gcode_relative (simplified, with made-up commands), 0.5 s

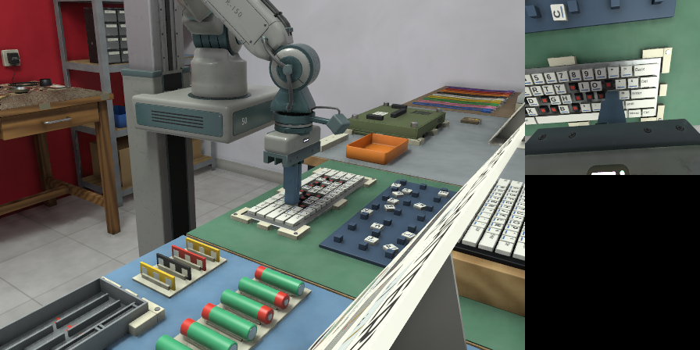R 415 -309 27, 1 0 -100, -12 -99 0, 0. Base. Camera 712 -971 324, -45 83 -33, 88 48 1

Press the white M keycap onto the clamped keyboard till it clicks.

G91 G1 X2.3 Y-0.6 Z16.3 A0.3 B-0.2 C0.6 S24.0
